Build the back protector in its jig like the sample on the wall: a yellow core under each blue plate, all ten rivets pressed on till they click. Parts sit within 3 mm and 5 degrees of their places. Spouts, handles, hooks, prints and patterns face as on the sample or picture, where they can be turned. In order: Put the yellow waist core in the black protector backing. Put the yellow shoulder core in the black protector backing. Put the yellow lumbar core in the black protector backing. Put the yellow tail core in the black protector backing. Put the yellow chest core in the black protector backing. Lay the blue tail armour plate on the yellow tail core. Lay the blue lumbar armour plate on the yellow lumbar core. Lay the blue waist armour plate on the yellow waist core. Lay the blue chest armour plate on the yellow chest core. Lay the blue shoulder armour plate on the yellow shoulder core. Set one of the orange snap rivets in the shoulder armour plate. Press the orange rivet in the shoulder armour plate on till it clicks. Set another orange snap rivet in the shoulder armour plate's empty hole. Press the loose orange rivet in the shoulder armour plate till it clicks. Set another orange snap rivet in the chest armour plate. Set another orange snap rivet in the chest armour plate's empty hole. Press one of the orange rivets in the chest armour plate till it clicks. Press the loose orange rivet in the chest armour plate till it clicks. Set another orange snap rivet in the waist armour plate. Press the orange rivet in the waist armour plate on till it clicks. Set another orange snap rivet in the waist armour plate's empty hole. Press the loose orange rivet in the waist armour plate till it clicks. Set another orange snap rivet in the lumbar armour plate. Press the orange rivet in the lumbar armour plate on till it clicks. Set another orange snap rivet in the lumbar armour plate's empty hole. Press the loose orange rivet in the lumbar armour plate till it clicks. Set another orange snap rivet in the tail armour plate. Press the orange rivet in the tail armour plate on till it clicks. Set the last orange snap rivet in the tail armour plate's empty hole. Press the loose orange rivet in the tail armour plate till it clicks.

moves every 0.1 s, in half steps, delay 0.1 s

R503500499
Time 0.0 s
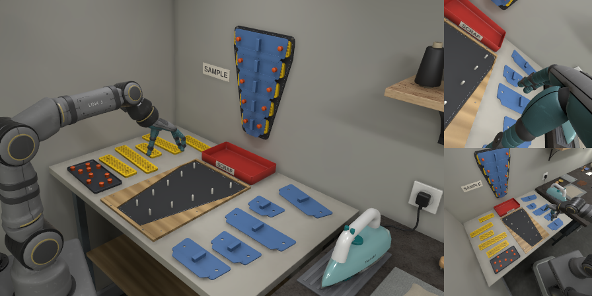C526 R466635518500600500589500546081t513490603i518589604m503590605e396595441

R503506499
R503520499e500518500
R501538498e500536500
R501550498e500552500
R501550498e500556500
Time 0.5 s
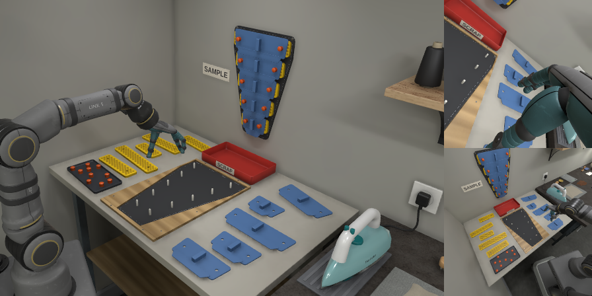C526 R466638518500600500589500546081t513490603i518589604m503590605e396597441

R503540499e500546500
hold
hold
hold
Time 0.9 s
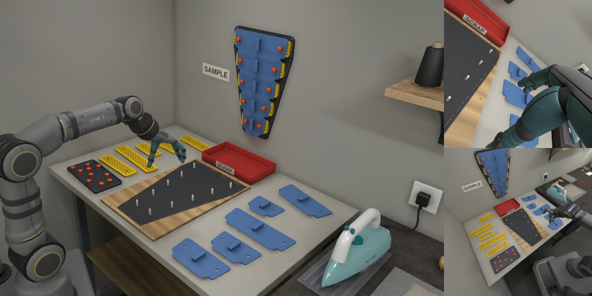C526 R466645518500600500589500546081t513490603i518589604m503590605e396605441

hold
Rm500498500
Ri498500500m500483498
Ri496500500m500460486
Ri496500500m501453466
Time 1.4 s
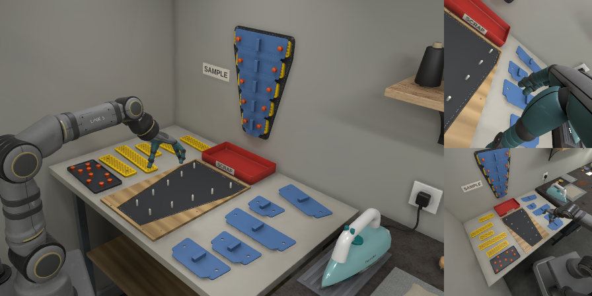C526 R466645518500600500589500546081t513490603i517589604m503579604e396605441

Ri497500500m502466461
Rm502486472
Rm501497488
Rm500500496
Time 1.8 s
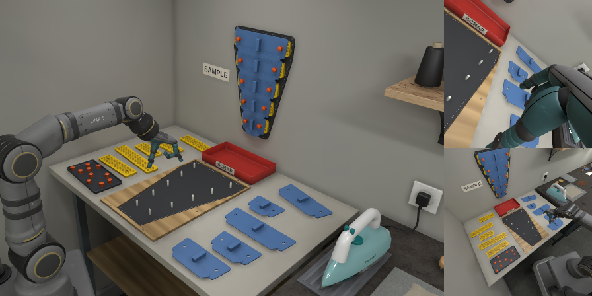C526 R466645518500600500589500546061t513490603i513589604m505537565e396605441

hold
B501504502
B504512507
B509523515
B513534522
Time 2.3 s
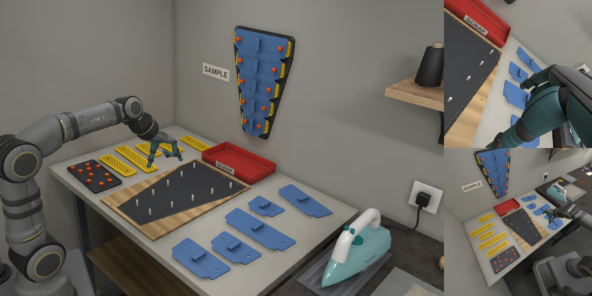C526 R465645520500600500589500546061t513489603i513589604m505537563e396605443

B516545528
B518554533
B520561538
B522565541
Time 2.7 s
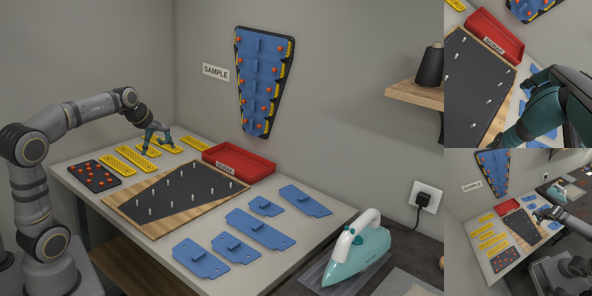C526 R456645543500600500585500553061t513489603i513589604m505537563e393605462

B523567542
B523568543
B522566542
B520562539
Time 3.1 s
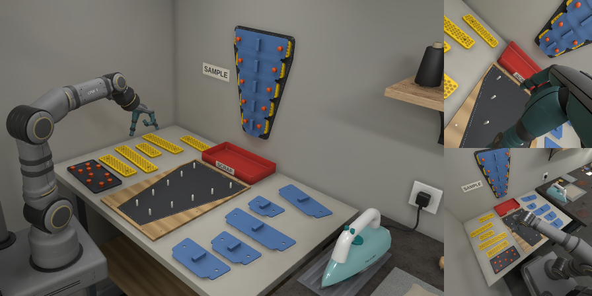C526 R439646579500600500578500562061t513489603i513589604m505537563e385605490

B519556535
B517549530
B514539525
B510528518
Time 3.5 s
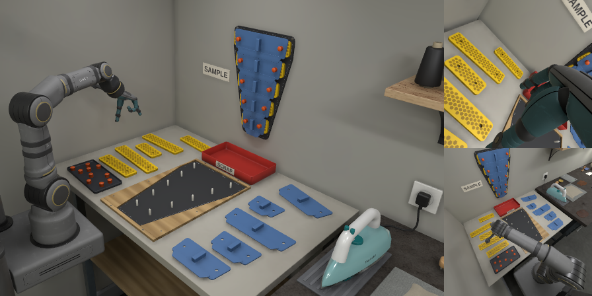C526 R419646608500600500572500570061t513489603i513589604m505537563e375605514

B506517511
hold
hold
hold
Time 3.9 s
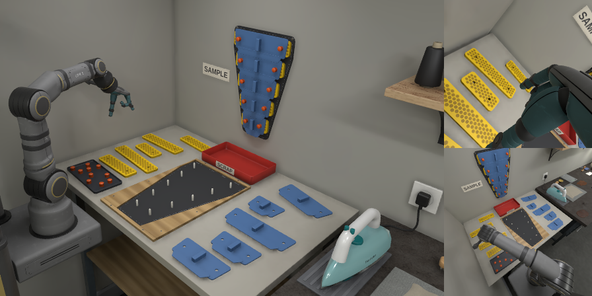C526 R412646617500600500569500572061t513489603i513589604m505537563e371605522

R500500500
hold
hold
hold
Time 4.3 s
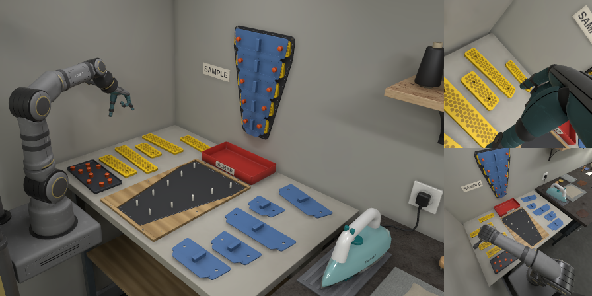C526 R412646617500600500569500572061t513489603i513589604m505537563e371605522

R487518483488500488500t500504501i500496501
R472542469479502476500
R464582462474502470500t500504501i500495501
R467612466477502472500t500506501i500495501
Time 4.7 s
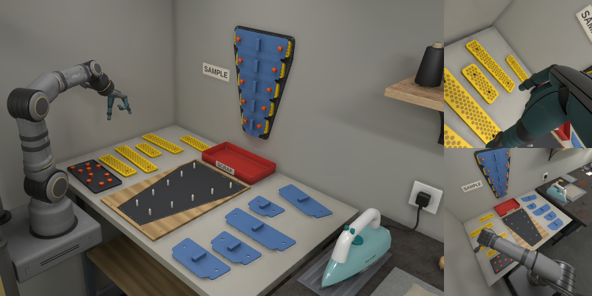C526 R410649614508599493569500572056t513493604i513585605m505537563e371605521

R478638475484502481500t500516502i500485502m500500499
R485648482489502487500t500502500i500498500m500499500
R491650488493500491500t500508501i500492501
R495646492t501528498i501472497m500500498
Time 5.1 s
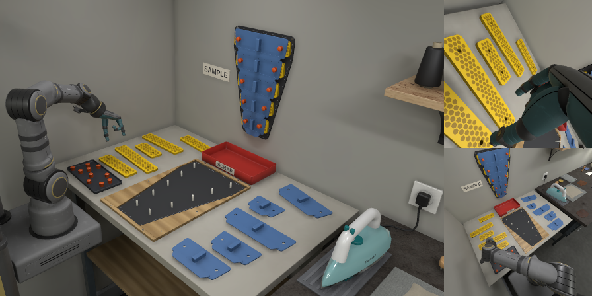C526 R406671609519597484570498571042t513501605i513576606m505536562e369605521

R499626495497500498500t500502500i500498500m500501500
R499602497t501516498i501485498m500500498
R501564498t500488499i500514499m500500501
Rt500486499i500515499
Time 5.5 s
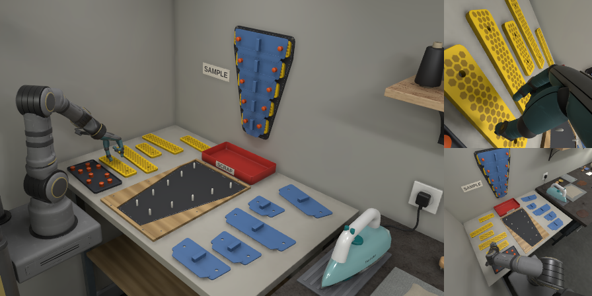C526 R405692609521596481570498571020t513516606i513561606m505537561e372605529

Rt499483499i499518499
hold
hold
hold
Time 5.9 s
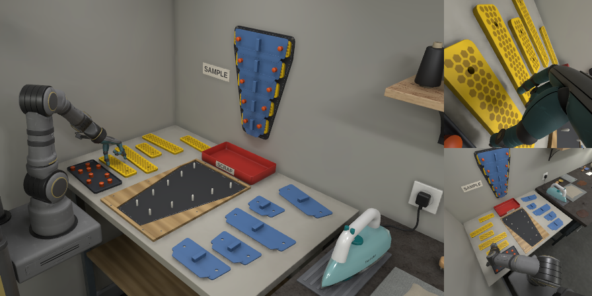C526 R405694608521596482570498571045t512500605i513579605m505537562e373605531

hold
R503498499
R504498500
hold
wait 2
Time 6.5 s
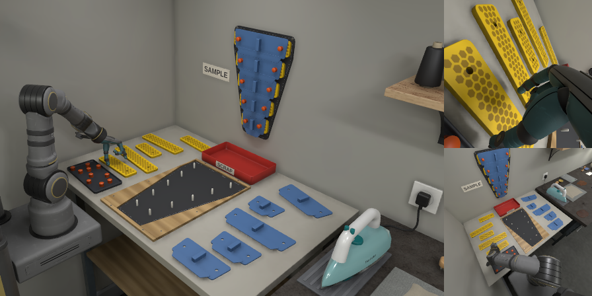C526 R406694609521596482570498571046t512499604i513579605m505537562e373605531

R501516498t500503500i500496500
R501532498t500505500i500494500
R501536498t500505500i500494500
R501526498t500505500i500494500
Rt500504500i500494500
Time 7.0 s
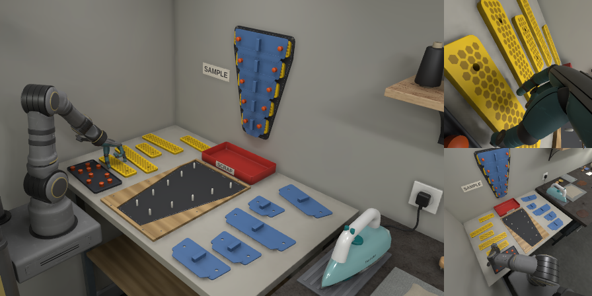C526 R406698608521596481570499571040t512503604i513574605m505537562e374606533

Rt500504500i500494500
R503504499t501501500i500498500
Rt502507500i501493500m500500499
R503500499t502513500i501488499m500500497
R503494499t502515500i501486499
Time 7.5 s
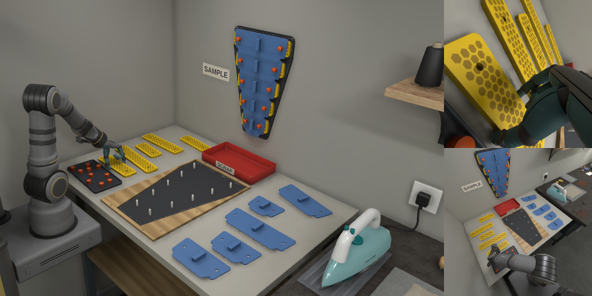C526 R405699608520596481570499571036t512504604i513570605m505537562e375606534

R503478499t502517499i501486498m500500497
R509458496m500500497
R533436480t501516499i501486498
R562426458m500500497
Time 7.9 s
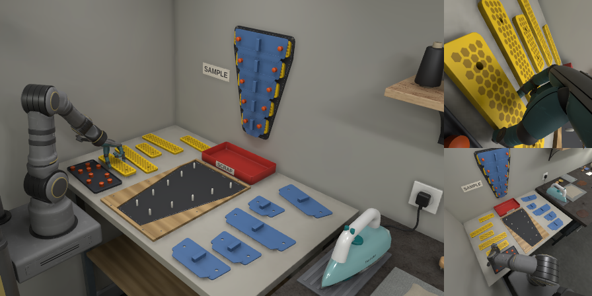C526 R406696608521596482570499571034t513506604i513569605m505537558e374606532

R596440434
R618460419
R632482412t500515499m500500498
R636492409
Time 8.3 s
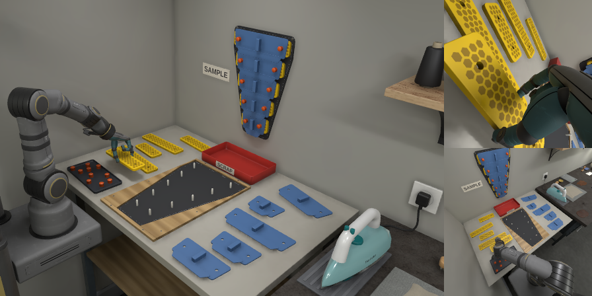C526 R418686600521596482570499571034t513506604i512569605m505537555e370605521

R637498407
R637500407m500501499
R638500406
R637500407
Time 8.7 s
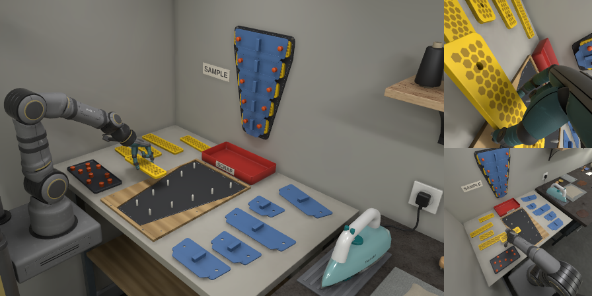C526 R441685584520596482570499571035t512506604i512569605m505537554e370605518

R635502408
R627506413498498499500
R606516428
R579524447
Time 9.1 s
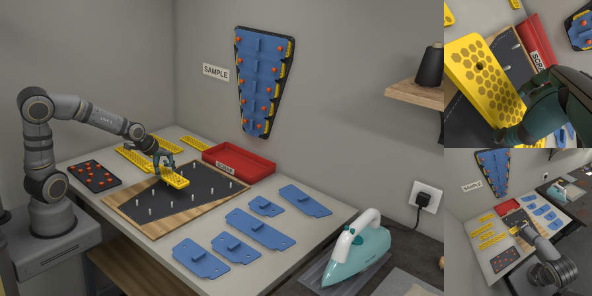C526 R462686569520596482570499571035t512506604i512569605m505538553e377605521

R545522471499500497500
hold
hold
hold
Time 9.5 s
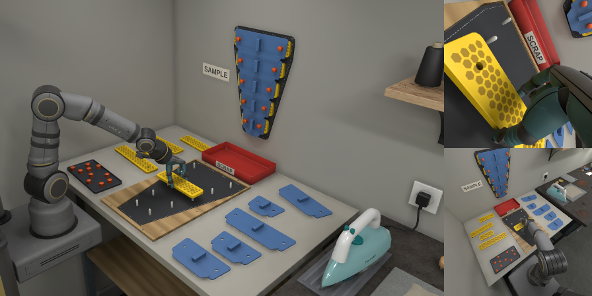C526 R472689562520596482570499571035t512506604i512569605m505538553e382606528

R500500500
hold
R502504501
R503512502
R505520503
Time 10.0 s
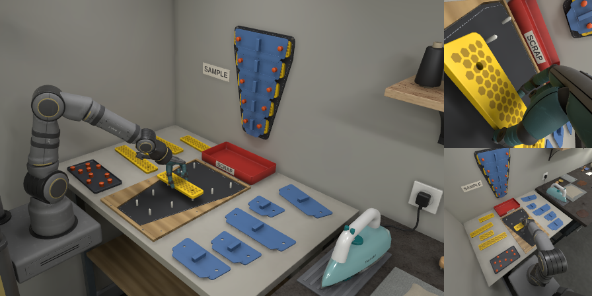C526 R472690562521596482570499571035t512506604i512569605m505538553e382606528

R503524502
R503526499
R500530500
R501530498
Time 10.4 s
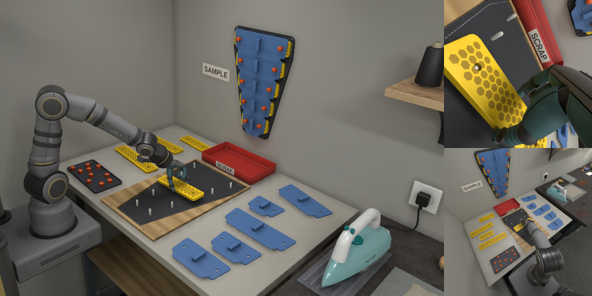C526 R473693563521596482570499571035t512506604i512569605m505538553e384606530

R500526500
R502516501
R502508501
hold
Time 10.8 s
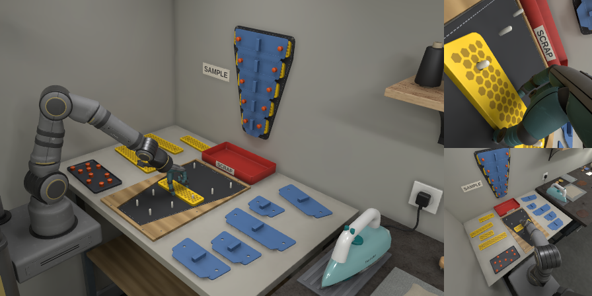C526 R473697562521596481570499571035t512506604i512569605m505538553e386607532

hold
hold
R500502500t500512499i501489499
Rt500504500i501496500
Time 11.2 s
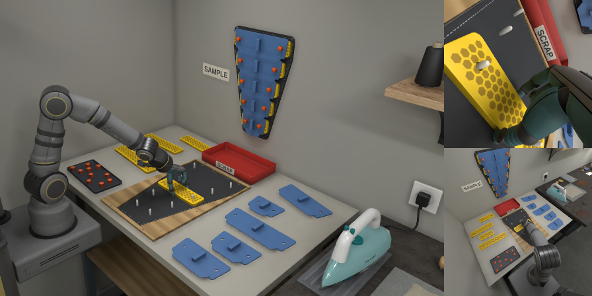C526 R473697562520596481570499571035t512505604i512569605m505538553e386607532

R500500500t500499500i500501500
Rt500499500i500501500
R500498500t501498500i500502500
R500492500t501497500i500502500
R499472502t501494500i500507500m500500501
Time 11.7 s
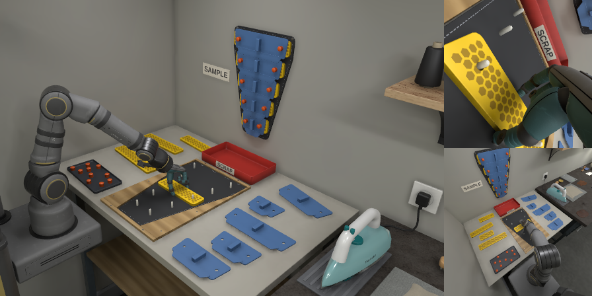C526 R473697562521596481570499571038t511504604i512571605m505538553e386607532

R496452507502500501500t501493500i500508500m500499505
R473444533503500502500t500497500m500500505
R447450561506502506500m500500505
R421468593508504510500m500500505
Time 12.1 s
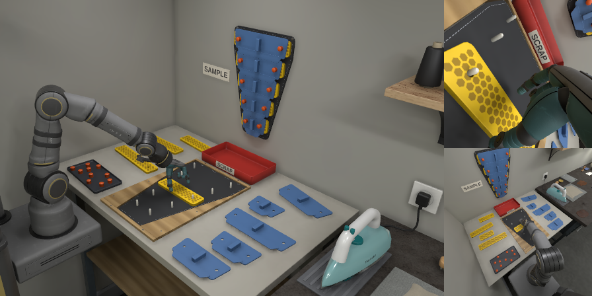C526 R472691564520596482570499571048t512497604i512579605m505537557e383606529

R408482610510506511500
R401494618512506512500
R399498621512504512500
R396500622512504512500
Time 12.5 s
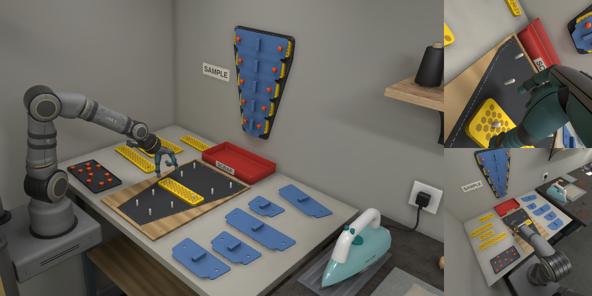C526 R458687581515598487572499570047t512498604i512579605m505537562e378605525

R396500622512504512500
R396500622513504513500
R397500620513504513500
R399508617513504513500
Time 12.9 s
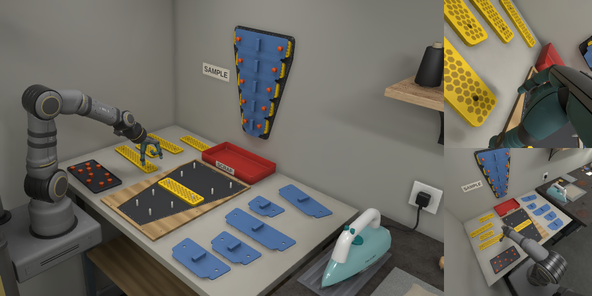C526 R440687601509599493573499568047t512498604i512579605m505537562e377605529

R405516611513504510500
R424532587509504508500
R450540561e490512552
R474534531505502503500e490510536
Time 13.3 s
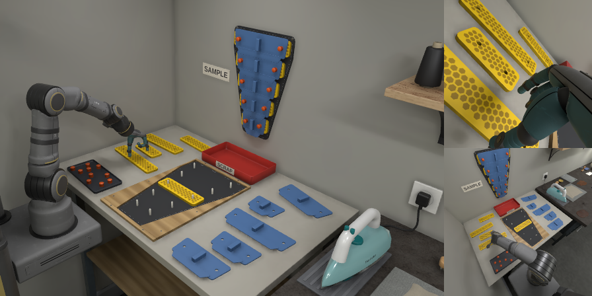C526 R424690620503600499575499566047t512498604i512579605m505537562e377607537

R490520513503500502500
R499506502
hold
hold
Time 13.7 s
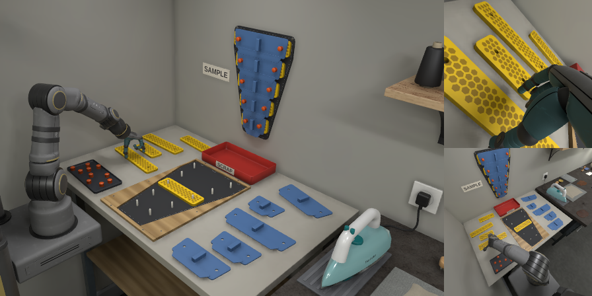C526 R421694624501600501575498566047t512498604i512579605m505537562e376608542

R501516498t500504500i500496500
R501532498t500506500i500494500
R501534498t500506500i500494500
R503524499t500506500i500494500
